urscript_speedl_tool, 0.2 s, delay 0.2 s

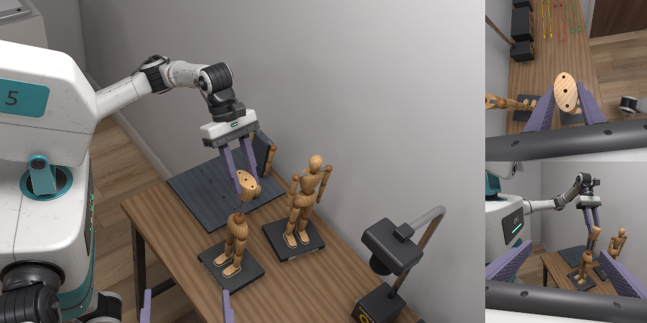R -1 903 498, -7 21 98, 100 3 7, 128. L 115 982 849, 35 82 -46, -80 1 -60, 40. Base. Camera 1346, 8 73 68, 99 -11 0

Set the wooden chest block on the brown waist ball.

speedl(in_tool([0.000, 0.000, 0.000, 0.00, 0.00, 0.00]), a=5) # right
rq_move(0) # right
speedl(in_tool([-0.008, -0.001, 0.011, 0.00, 0.00, 0.00]), a=5) # left
rq_move(187) # left
set_base([0.000, 0.000, 0.00])
